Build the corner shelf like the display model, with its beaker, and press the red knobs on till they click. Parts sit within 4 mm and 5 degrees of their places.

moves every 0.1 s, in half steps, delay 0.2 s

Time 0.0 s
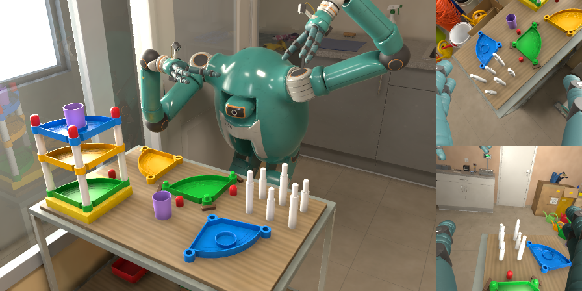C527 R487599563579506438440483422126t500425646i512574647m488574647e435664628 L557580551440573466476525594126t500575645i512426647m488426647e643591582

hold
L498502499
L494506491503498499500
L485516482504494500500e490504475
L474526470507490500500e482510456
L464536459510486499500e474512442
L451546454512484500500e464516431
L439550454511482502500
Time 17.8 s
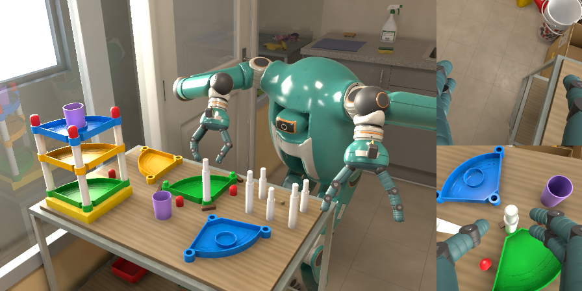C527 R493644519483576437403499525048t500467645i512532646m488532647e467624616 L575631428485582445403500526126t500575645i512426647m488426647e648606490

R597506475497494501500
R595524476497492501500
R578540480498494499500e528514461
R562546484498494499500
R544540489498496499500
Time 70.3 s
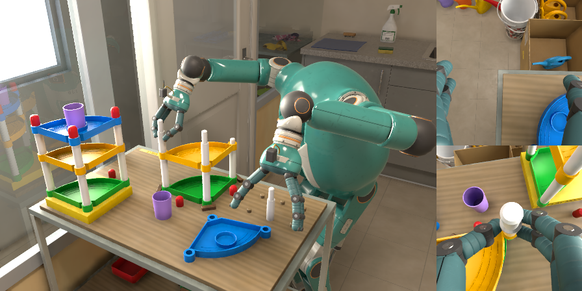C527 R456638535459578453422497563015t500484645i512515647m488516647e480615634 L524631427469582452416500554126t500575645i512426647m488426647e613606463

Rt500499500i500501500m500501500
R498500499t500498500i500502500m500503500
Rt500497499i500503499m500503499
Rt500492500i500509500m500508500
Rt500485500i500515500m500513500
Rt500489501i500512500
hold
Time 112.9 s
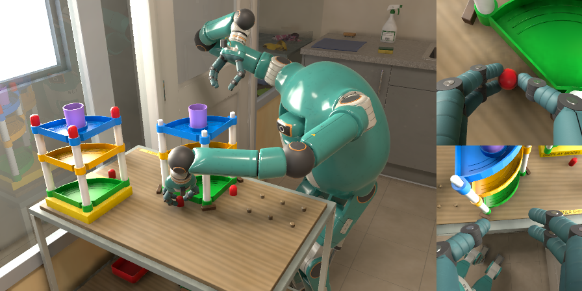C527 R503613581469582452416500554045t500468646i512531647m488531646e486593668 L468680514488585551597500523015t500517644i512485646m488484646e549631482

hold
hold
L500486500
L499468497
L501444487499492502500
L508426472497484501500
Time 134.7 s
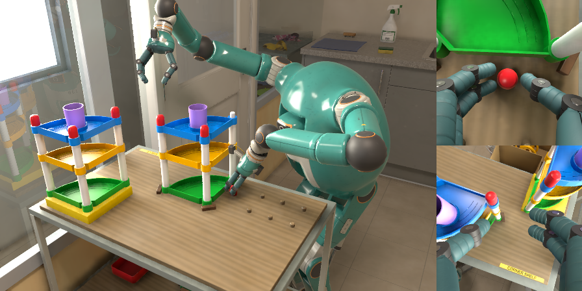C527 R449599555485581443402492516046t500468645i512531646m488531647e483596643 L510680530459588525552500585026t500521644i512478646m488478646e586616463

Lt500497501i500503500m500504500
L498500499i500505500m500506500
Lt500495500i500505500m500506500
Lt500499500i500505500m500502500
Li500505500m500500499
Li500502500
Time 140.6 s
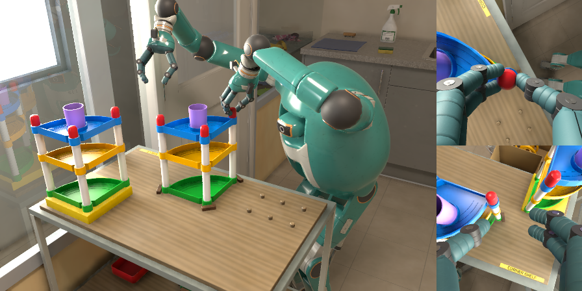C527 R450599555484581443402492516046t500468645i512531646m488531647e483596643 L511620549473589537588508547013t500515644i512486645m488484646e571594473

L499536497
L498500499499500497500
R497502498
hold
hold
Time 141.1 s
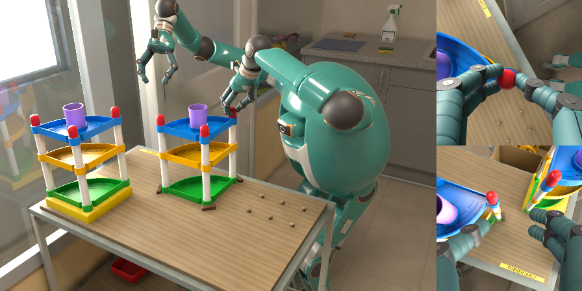C527 R449600555485581443402493516046t500468645i512531646m488531647e482597643 L511620549472589536588508547013t500514644i512486645m488483647e571594473

L500504500
hold
hold
L500502500499500495500t500474486i500521491m500525489
Lt500489496i500508497m500510497
Lt500501500i500499500m500499500
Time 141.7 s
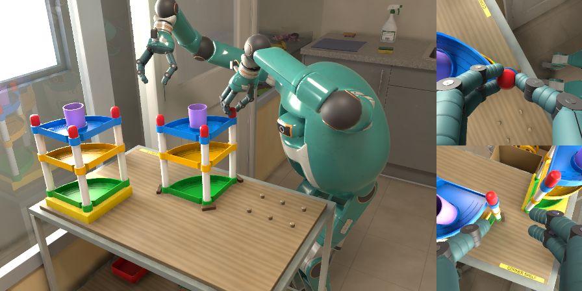C527 R449599555484581443402492516046t500468645i512531646m488531647e482596643 L511620549473589536588508547013t500514644i512486645m488483647e571593474

R500500500 Lt500502500i500498500m500498500
Lt500502500i500497500m500497500
Lt500503500i500497500m500496500
Lt500513501i500487501m500488500
L500500500t500514501i500484501
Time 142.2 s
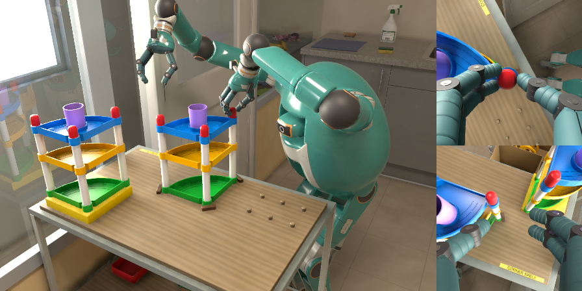C527 R449599555485581443402492516046t500468645i512531646m488531647e483596643 L511620549474590536588507547019t500518644i512483645m488480647e570593474

Lt500510501i500489501
hold
L500498500t500504500i500497500m500497500
L501488498t500512500i500489500m500489500
L503476495t500512500i500489500m500489500
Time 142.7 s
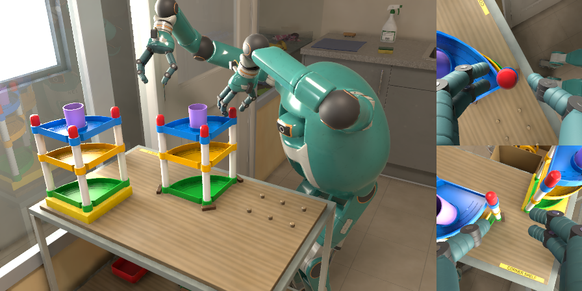C527 R449599555484581443402492516046t500468645i512531646m488531647e483596643 L511620549474590536588507547045t500531646i512469647m488469647e570593474

L504458493t500509500
L505442491
L504426493i500498500
L502416497e496462521
L501420498
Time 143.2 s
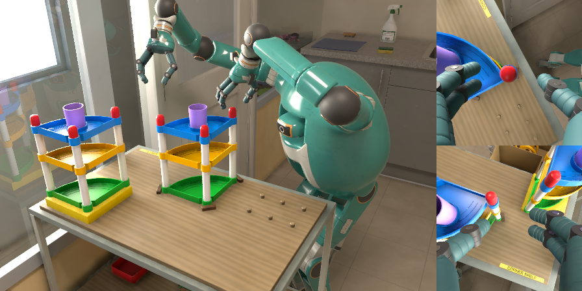C527 R449599555484581443402492516046t500468645i512531646m488531647e483596643 L512609547474590536588506547068t500543646i512458647m488458647e570589476

L500434500
L498454499
L498468499
L499484502
hold
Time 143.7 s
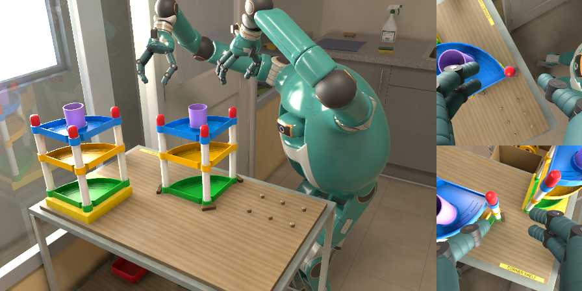C527 R449599555485581443402492516046t500468645i512531646m488531647e483596643 L512592547475590536588506547069t500544646i512457647m488458647e568582481

hold
hold
hold
hold
hold
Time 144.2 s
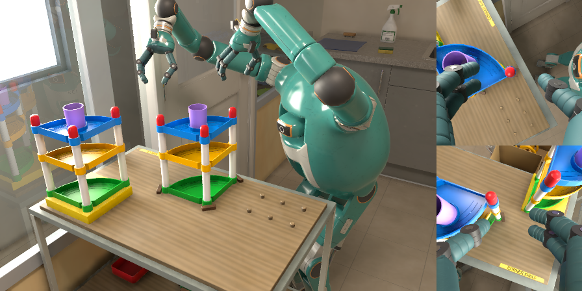C527 R449599555485581443402492516046t500468645i512531646m488531647e483596643 L512590547474590536588506547069t500544646i512457647m488458647e568582481

hold
hold
hold
hold
hold
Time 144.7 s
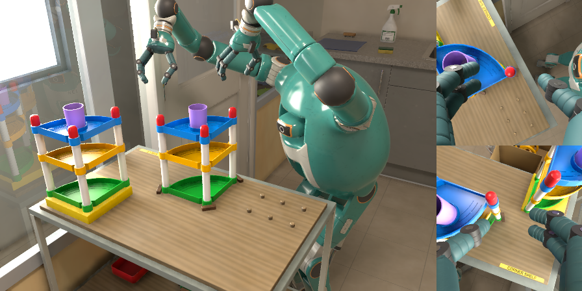C527 R449599555485581443402492516046t500468645i512531646m488531647e483596643 L512590547474590536588506547069t500544646i512457647m488458647e568582481

done
